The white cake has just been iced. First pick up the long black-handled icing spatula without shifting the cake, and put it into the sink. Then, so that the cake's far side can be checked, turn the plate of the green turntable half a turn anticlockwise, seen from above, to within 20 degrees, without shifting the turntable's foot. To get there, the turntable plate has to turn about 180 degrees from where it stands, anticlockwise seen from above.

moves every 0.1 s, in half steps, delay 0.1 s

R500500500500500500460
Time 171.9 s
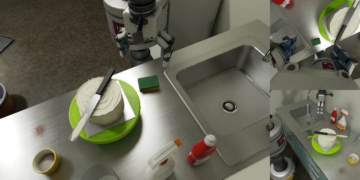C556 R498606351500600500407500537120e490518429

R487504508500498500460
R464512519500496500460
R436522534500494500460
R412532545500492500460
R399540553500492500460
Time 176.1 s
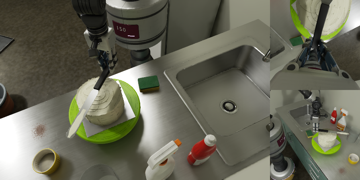C556 R463630369500600500407500535024e475515433

hold
hold
hold
hold
R518498515500492500500
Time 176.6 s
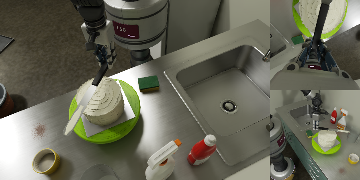C556 R463627369500600500406500535024e476514434

R541498530500482500500
R569504546500472500500
R587514558500466500500
R597526559500460500500
R601536554500460498500
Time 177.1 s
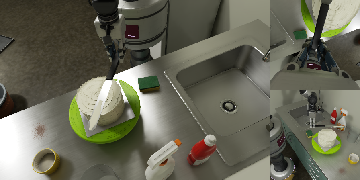C556 R474628377500600500402500520024e481511439

R604544545500460498500
R605550539500460498500
R603554529500458500500
R604558523500458500500
R601558514500458498500
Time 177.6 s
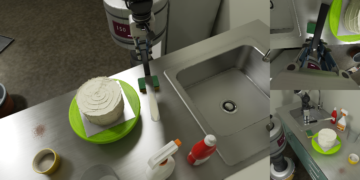C556 R501640388499600500402499482024e494512438

R600558510502458498500
R600556504500458498500
R597556500500458498500
R596558496500458498500
R596560494500456498500
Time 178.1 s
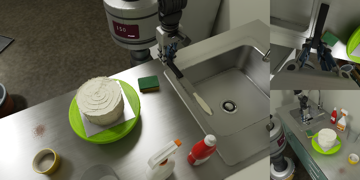C556 R525654390499600500413499450024e509521429

R598564492500456498500
R596566492500458498500
R596570492500458498500
R594574490498458498500
R592582491498460498500
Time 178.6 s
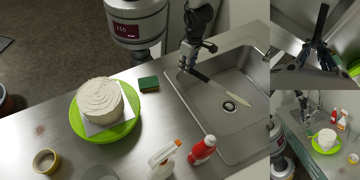C556 R545668388499600501434500425024e523533424

R588588493500464498500
R582594494500468498500
R574598495500470498500
R566604496500474498500
R556610498500478498500
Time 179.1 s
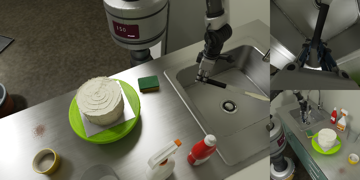C556 R567691387499600501461500408024e541560419

R546614497498484498500
R534614499498488498500
R524604499498492498500
R514590500500494498500
R506570499
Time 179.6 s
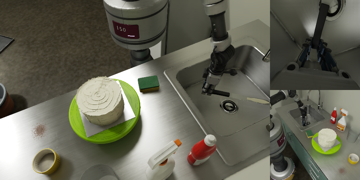C556 R577717387499600500472500404024e547585419

R502550498
R500528498
hold
hold
hold
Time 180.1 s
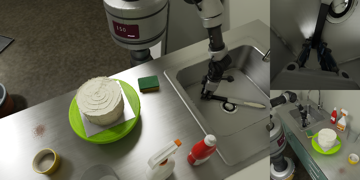C556 R577726387500600500473500404024e547592419

R500500500500500498521
hold
hold
hold
hold
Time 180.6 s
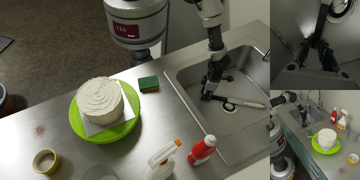C556 R577726387500600500473500404042e547592418

hold
R500486498
R500462498500502500500
R497436494500510500500
R490420487500522502500
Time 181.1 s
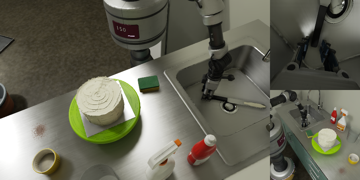C556 R577720386501600500471500404045e546586418

R485418480500534502500
R483426478500540500500
R481438483500542500500
R482444485502542500500
R480444487502542502460
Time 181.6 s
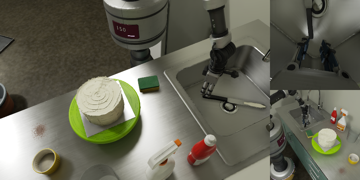C556 R573704382500600499445500416045e543573417

R476440489500544502460
R475438492500542500460
R471434496500542500460
R465430497500542500500
R462428500500544502500
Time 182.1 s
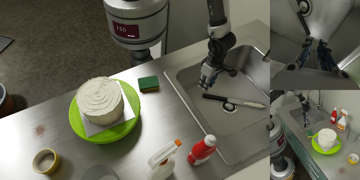C556 R566687380500600500418500443016e537556418

R455428498500544500500
R451430497502542500500
R445436494502542500500
R440442493500542502500
R436450489500542502500
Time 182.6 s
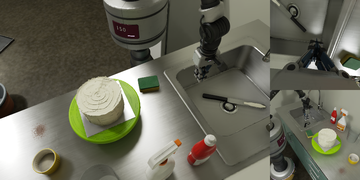C556 R554671380500600500403500476000e527541420

R433456484500542502500
R430462480502542500500
R430468478500542500500
R430474476500542500500
R430478476500542502500
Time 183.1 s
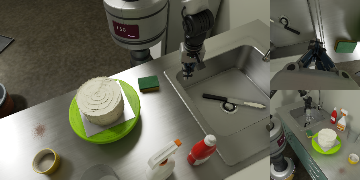C556 R538662375501600500401501511000e515533420

R428482474500542502500
R427482472500542502500
R427486472500544500500
R427486472500544500500
R427490472500542500500
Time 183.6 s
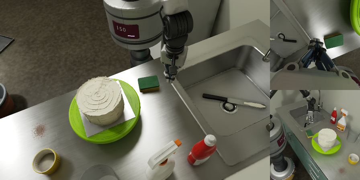C556 R520658369501600500411500546000e505530418

R427490472500542502500
R425492473500542502500
R426492475500542502500
R424494475500542500500
R424496475498544500500
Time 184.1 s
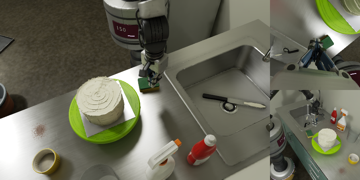C556 R502656363500600500432500573000e494530416

R424500477498542500500
R426506478500542502500
R435514483500534500500
R454524487500526500500
R473524494500514500500
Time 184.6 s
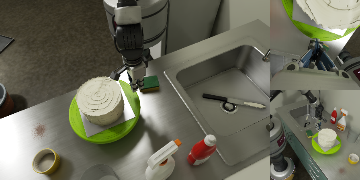C556 R487657358501600500456500590000e487532414

R488516498500506502500
hold
hold
hold
hold
R500514498
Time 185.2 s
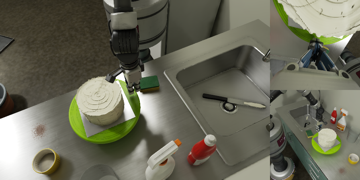C556 R484660358500600500460500592000e485534412

R500528498
R500534498
R500526500
R495514509500494500500
R491506520500484500500
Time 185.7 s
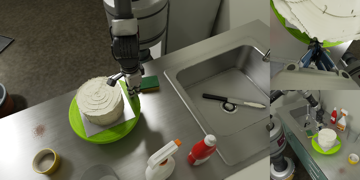C556 R484665357500600500460500592000e485537410

R483506533500472500500
R476506540500462500500
R468506545500456500500
R464506546502454500500
R461506540502454500500
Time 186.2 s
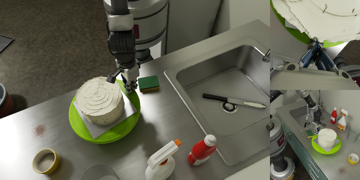C556 R480665364500600499440501580000e482534412

R459506538502454500500
R457506535502456502500
R454506533502456502500
R452506529502454500500
R449506526500454500500
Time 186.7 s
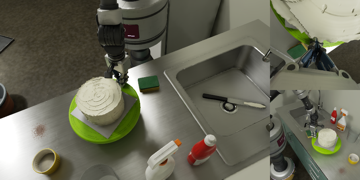C556 R471665373500600500415500553000e476531415

R447506522500454500500
R448506518500456502500
R447506514502456502500
R445506510502454502500
R444506506500454500500
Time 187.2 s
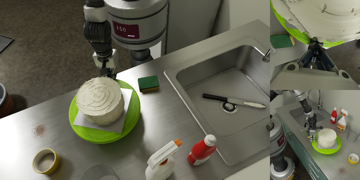C556 R457665378500600500401500514000e467530418

R446506502500454500500
R445506498500456500500
R445506494502454502500
R446506490500454502500
R448506487500454500500
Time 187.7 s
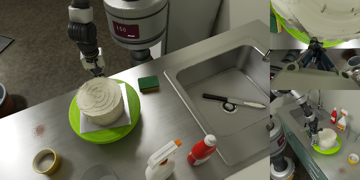C556 R446665377500600500402500481000e461532418

R449506483500456500500
R450506479502456500500
R452506475500454500500
R454506472500454500500
R457506470500454502500
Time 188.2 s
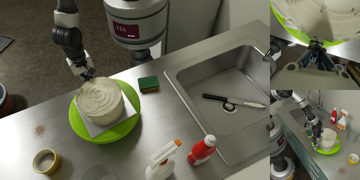C556 R433665372501600500418500443000e453537417

R459506466500456502500
R462506463500454500500
R464506461500456500500
R468506458500454500500
R471506454500454500500
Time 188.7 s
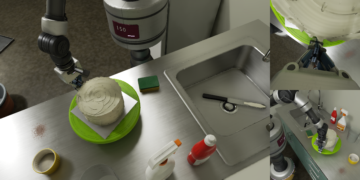C556 R424665363500600500444500417000e450544414

R475506451500454500500
R479506451500454500500
R483506450500454502500
R487506449500454502500
R490506447500454500500
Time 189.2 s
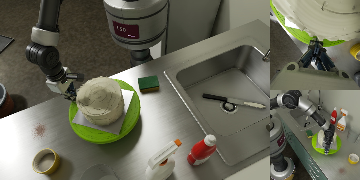C556 R419665351500600500478500402000e448553409

R494506446500456500500
R498506446500456500500
R502506447500454500500
R506506447498454500500
R511506448498456500500
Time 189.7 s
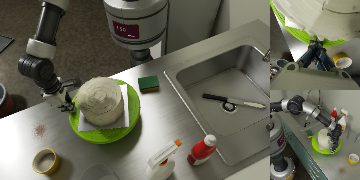C556 R418665340500600501511500401000e449563405

R510506458500464500500
R510506468500474500500
R506506483500484500500
hold
hold
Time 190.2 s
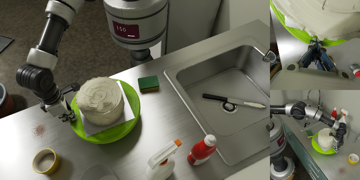C556 R420665331500600500537500407000e451574402

hold
R498488500
R498468500500500500540
R498438502500500500540
R501418506500500500540
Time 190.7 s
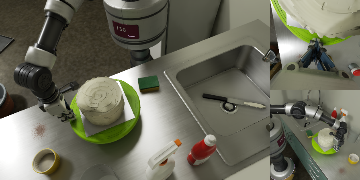C556 R420660330500600500538500407005e451571402

R501402506500500500540
R501398510500500500540
R500396514500500500540
R501396520500500500540
R500402528502500500540
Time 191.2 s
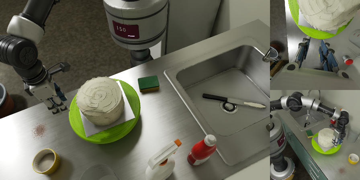C556 R420636333500600499538499407048e452554407

R501414532502500500540
R501434532502500500540
R500454528500500500540
R501478518500500500540
R499492506500500500536
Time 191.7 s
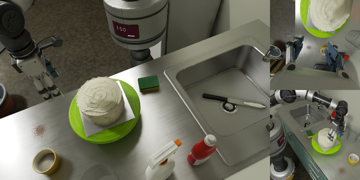C556 R420621340500600500538500407088e454543413

R500500500
hold
hold
hold
hold
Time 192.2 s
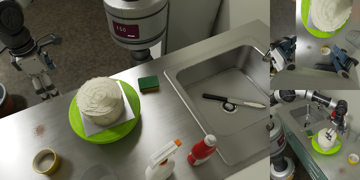C556 R420621340500600500538500407120e454541414

hold
hold
hold
hold
hold
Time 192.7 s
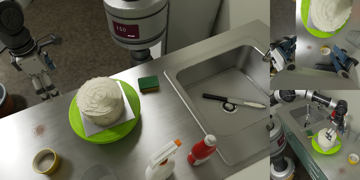C556 R420621340500600500538500407120e454541414

hold
hold
hold
hold
hold
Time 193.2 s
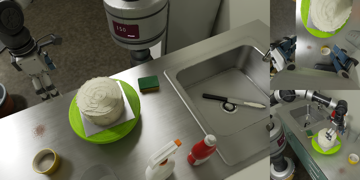C556 R420621340500600500538500407120e454541414

done
